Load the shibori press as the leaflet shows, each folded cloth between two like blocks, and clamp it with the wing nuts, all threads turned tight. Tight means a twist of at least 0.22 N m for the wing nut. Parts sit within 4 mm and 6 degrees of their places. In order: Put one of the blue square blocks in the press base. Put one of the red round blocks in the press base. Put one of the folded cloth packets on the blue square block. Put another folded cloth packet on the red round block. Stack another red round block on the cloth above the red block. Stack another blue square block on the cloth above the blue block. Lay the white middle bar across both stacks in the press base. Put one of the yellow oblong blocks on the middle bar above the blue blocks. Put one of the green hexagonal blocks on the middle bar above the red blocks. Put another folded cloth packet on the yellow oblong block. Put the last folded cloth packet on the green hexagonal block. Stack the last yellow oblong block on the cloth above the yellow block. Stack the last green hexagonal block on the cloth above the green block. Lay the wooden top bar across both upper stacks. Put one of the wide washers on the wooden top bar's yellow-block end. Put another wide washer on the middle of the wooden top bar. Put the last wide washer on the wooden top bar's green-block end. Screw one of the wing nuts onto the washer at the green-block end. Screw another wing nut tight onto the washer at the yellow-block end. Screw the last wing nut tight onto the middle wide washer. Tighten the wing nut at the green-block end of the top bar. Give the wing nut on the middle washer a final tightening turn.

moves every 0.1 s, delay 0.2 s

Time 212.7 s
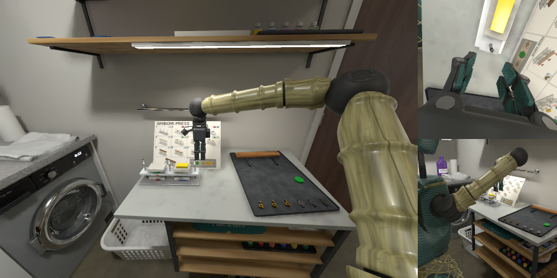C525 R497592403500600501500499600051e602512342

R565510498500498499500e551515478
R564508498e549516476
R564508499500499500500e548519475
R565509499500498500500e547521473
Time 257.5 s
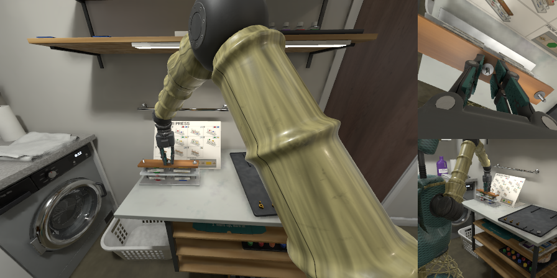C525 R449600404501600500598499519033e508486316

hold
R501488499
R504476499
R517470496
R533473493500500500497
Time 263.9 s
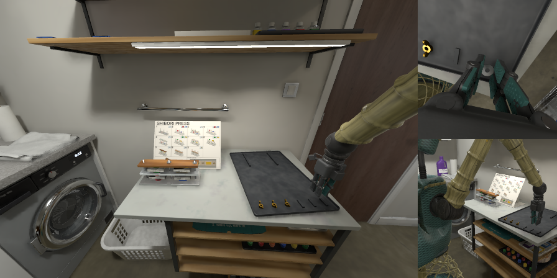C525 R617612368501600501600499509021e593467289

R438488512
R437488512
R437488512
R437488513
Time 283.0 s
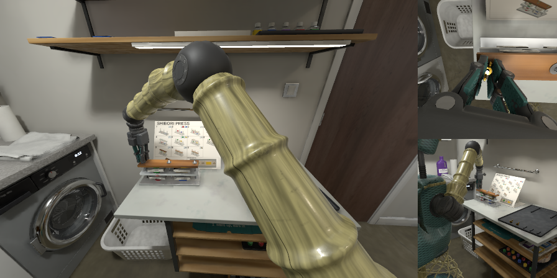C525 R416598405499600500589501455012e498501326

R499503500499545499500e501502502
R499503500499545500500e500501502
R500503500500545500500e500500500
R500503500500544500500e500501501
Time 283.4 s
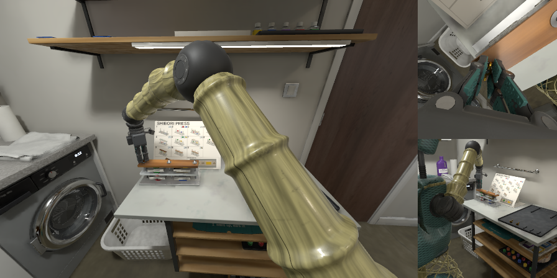C525 R415598405499600500542501409012e498501327

R500503500500544500500e499501501
R500503500500545499500e499501501
R500503500499544499500e498502501
R500503500499532500500
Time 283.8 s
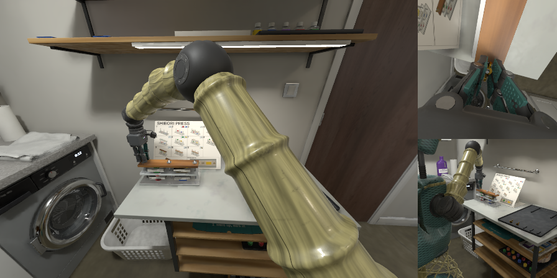C525 R415598405500600501477501403012e498501327

R500503500500515500500
hold
hold
R500500500500500500500
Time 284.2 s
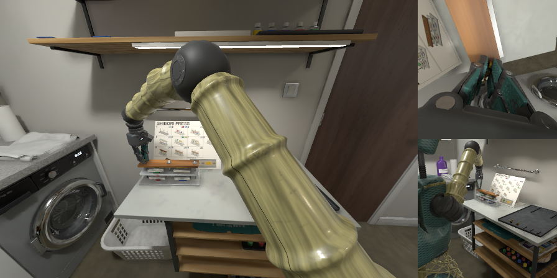C525 R416598405500600501442501419012e497501326

hold
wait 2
R500501500500497500534
R500502500500491500500
R499502500500472500500
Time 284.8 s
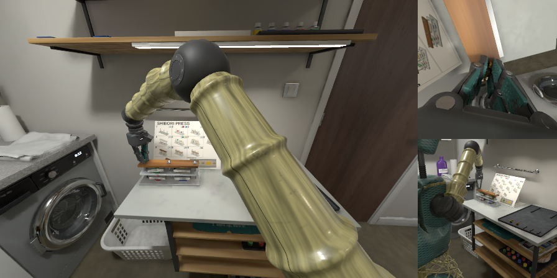C525 R416598404500600501442501419012e497500325

R499501500500452500500e520507519
R500500500501442500500
R501499500501441501500e525509522
R500500499500442501500
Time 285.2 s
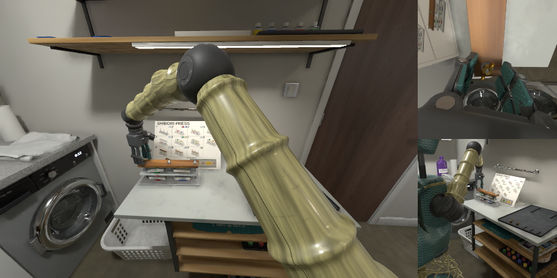C525 R415599405500600501489501401046e504503332

R500500500500441500500e522514522
R500500500500441500500
R500499500500442501500e518516520
R500499500500443501500
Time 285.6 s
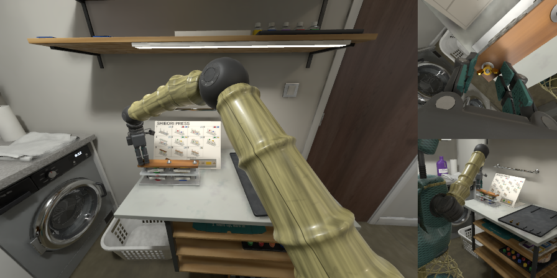C525 R415599404499600501570501429046e513509341

R500500500500443500500e514518517
R500500499500444500500
R500500499500444500500e512518515
R500500500500444501500
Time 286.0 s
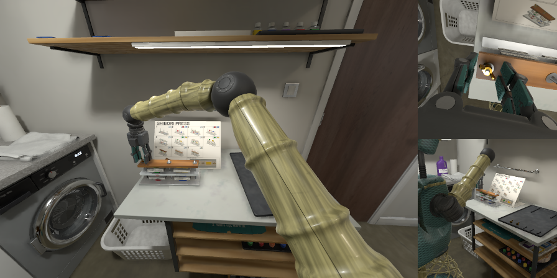C525 R415599404499600499600501506046e519516348

R500500500500445501500e509518513
R500500500501445501500
R500500500501446500500e506516510
R500499500501446500500
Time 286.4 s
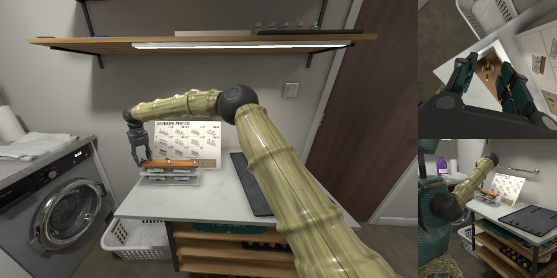C525 R415599404500600499562501578046e523523354

R500501500500447500500e505516510
R500500500500447500500
R500501500500446501500e504515508
R500500499500447501500
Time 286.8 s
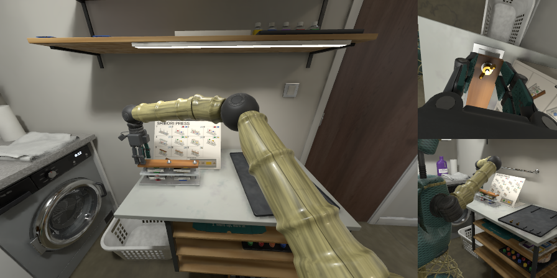C525 R416599404501600499487501599046e525530358

R500500499501447500500e504514507
R500499500501447500500
R500500500500446500500e503514506
R500500500500447501500
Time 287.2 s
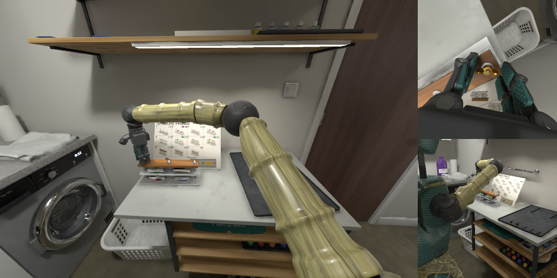C525 R415599404501600500420501560046e527535361

R500500500500447501500e504513506
R500500500501446500500
R499500500501447500500e503511504
R499500499500448500500e503514505
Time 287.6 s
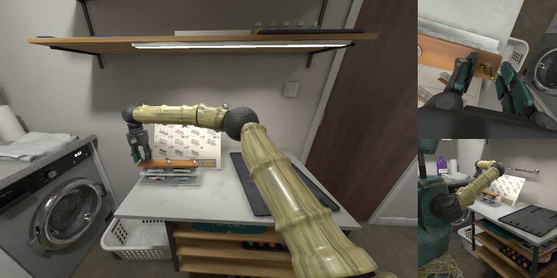C525 R415599405501600500401501484046e528540363

R500500500500453500462e503518506
R501500501500469500500
R500500500500484500500
hold
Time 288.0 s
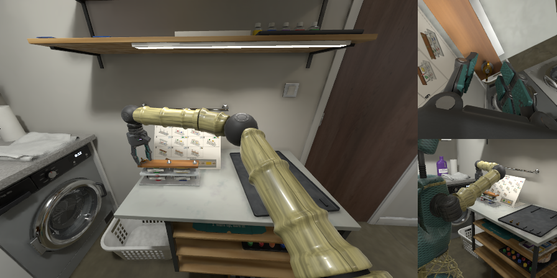C525 R415599404500600501436501423034e529546365

hold
R500499499500500500500
R500499499500500500495
hold
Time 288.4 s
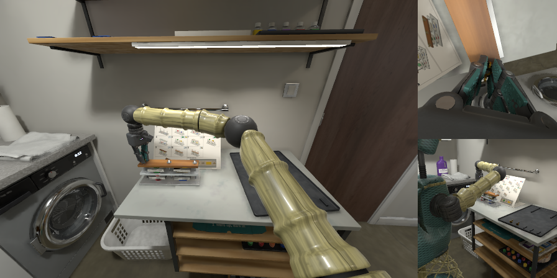C525 R415599404500600501443501418012e529546365

hold
R500499500500522500500e500498499
R500499499500543500500
R500499499500552500500e499491497
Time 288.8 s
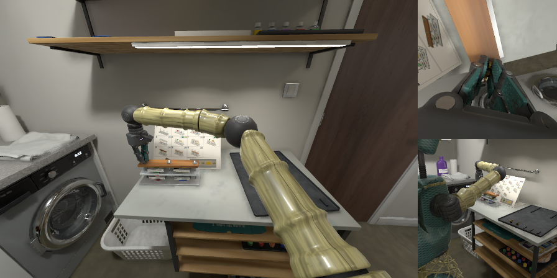C525 R415599404500600501433501426012e529546365

R500499499499552500500
R500499499499553499500e497490496
R500499499500552499500
R500499499500552499500e497490496
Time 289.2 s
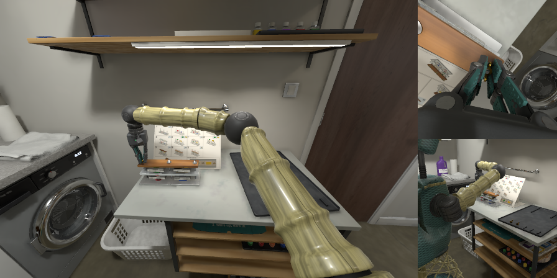C525 R415599405501600500400501494012e528542364

R500499499499553499500
R500499499499552499500e497490495
R500499499500552499500
R500500499500552499500e496488494
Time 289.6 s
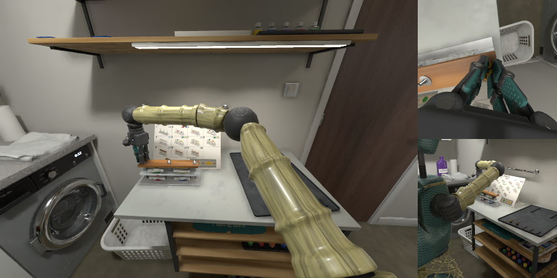C525 R415599405501600500425501566012e527537362

R500500499499552499500
R500500499499552499500e496487493
R500500499499554499500
R500500499499555499500e495486492
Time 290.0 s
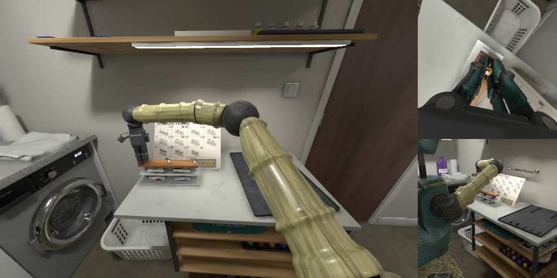C525 R415599405500600499493501600012e526531359

R500500499499555499500
R500500499499555499500e494486491
R500500499499555499500
R499500499499555499500e493485490
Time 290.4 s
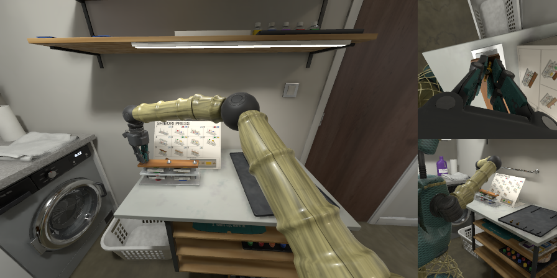C525 R415599405499600499569501573012e524525355

R499500499499554499500
R499500499499554499500e490484488
R499500499500554499500
R499500499500554499500e488484486
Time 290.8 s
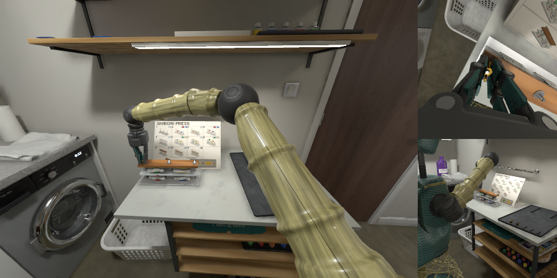C525 R415599405499600499600501499012e520518351

R499501499500555499500
R499501499499556499500e486485483
R499501499499555499500
R499501499499554499500e483486482
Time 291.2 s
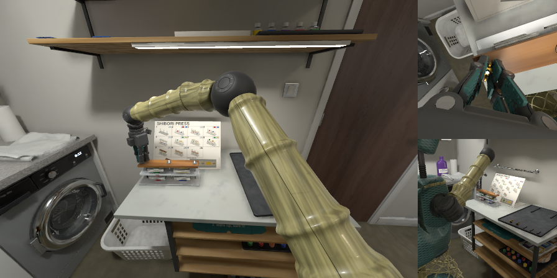C525 R415599405499600501567501426012e515511344

R499501499500554499500e483488483
R499501499500555499500
R499501499500555499500
R499501499500544499500e483492484
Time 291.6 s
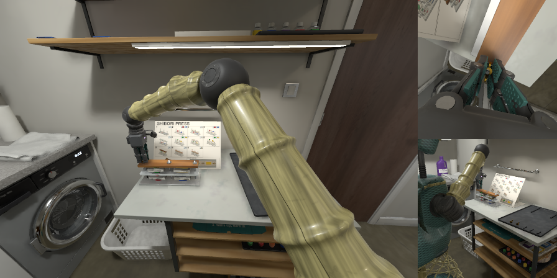C525 R415599405499600501492501400012e508505336

R499501499500523499500
hold
hold
R500501499500497500534
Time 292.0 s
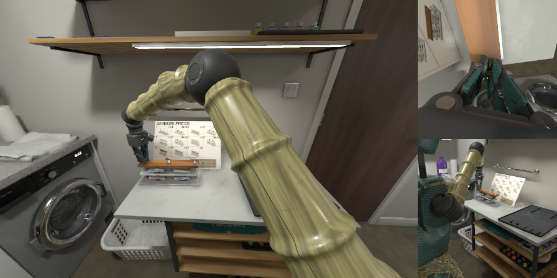C525 R415599405500600501452501412012e503503331

R500501499500491500500
R500501499500472500500
R500500500500452500500e519510518
R500499500500443501500
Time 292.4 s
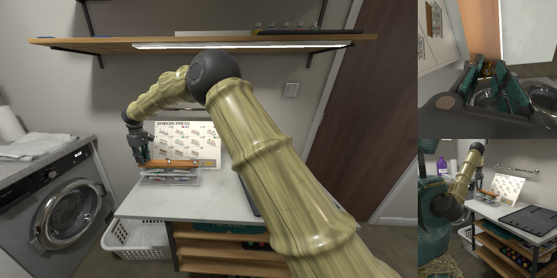C525 R416600404500600501470501405046e505504333

R500499501500441501500e522515522
R500499500500442500500
R500500500500443500500e517517519
R500500500500444501500
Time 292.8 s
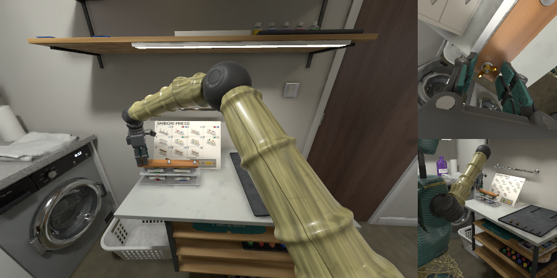C525 R415599404499600501553501415046e514509342

R500500500500445501500e515517517
R500500499500445500500
R500500500501445500500e511518515
R499499500501444501500
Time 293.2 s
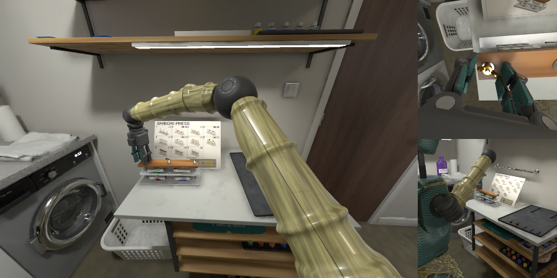C525 R415599404499600500598501482046e519516349

R501500500500444501500e509518513
R500500499500445500500
R500500499500446500500e505517511
R500499500500446500500
